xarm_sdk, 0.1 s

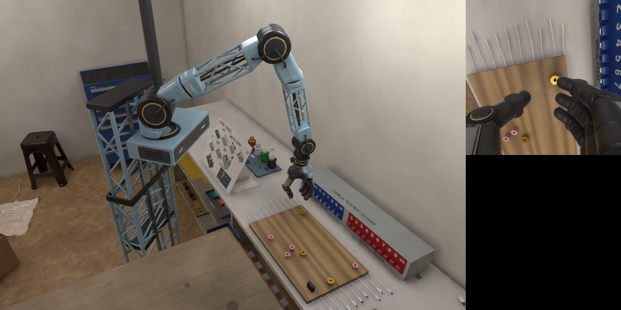R 606 241 156, -1 0 -100, 85 52 -1, 41, tips 0 -33 176, 30 31 178, 0 31 178, -30 31 178. Base. Camera 759 -1016 1156, -30 79 -53, 94 34 -2
arm.set_servo_cartesian([606.5, 240.9, 155.7, -179.4, -0.4, 121.3])
arm.set_gripper_position(230)
arm.move_thumb(0.0, -33.5, 176.0)
arm.move_index(30.3, 30.6, 177.8)
arm.move_middle(0.0, 31.0, 178.2)
arm.move_ring(-30.3, 30.9, 178.0)
base.move(0.0, 0.0, 0.0)

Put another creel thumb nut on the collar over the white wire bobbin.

arm.set_servo_cartesian([642.0, 184.3, 155.7, -179.4, -0.5, 126.6])
arm.move_thumb(0.0, -33.9, 176.3)
arm.move_index(30.3, 31.0, 177.9)
arm.move_middle(0.0, 30.9, 178.2)
arm.move_ring(-30.3, 30.4, 178.2)
base.move(0.1, 0.0, 0.0)
